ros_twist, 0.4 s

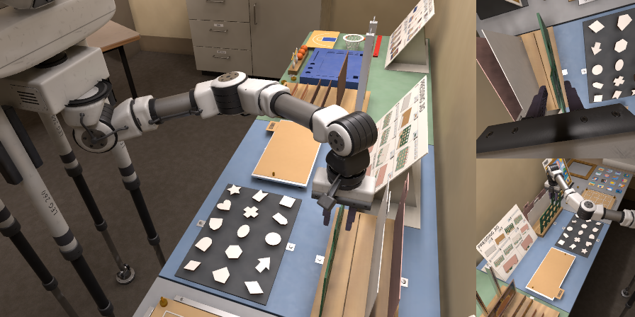R 866 -43 201, 0 0 -100, -100 -1 0, 34. Base. Camera 896 -564 786, -33 70 -63, 93 37 -8

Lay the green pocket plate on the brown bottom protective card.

twist: {linear: {x: 0.000, y: 0.000, z: -0.003}, angular: {x: 0.00, y: 0.00, z: 0.00}}
gripper: {position: 0.000}
cmd_vel: {linear: {x: 0.000, y: 0.000}, angular: {z: 0.000}}
